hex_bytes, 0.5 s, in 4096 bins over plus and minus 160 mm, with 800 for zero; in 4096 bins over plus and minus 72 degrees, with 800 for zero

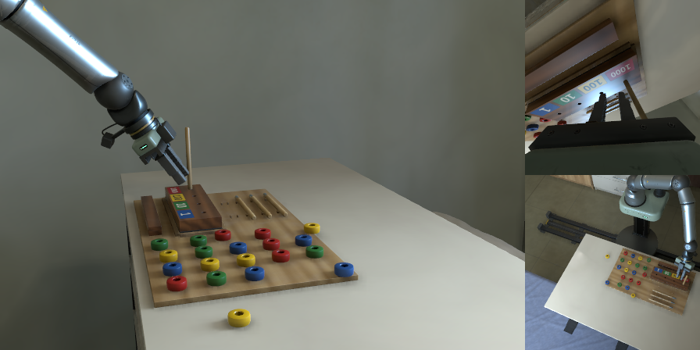R -179 290 1183, 53 83 17, 5 -23 97, 22. Base. Camera 371, 0 24 97, 100 2 0

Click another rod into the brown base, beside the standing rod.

5F573B981841A37B2ECDE800800800
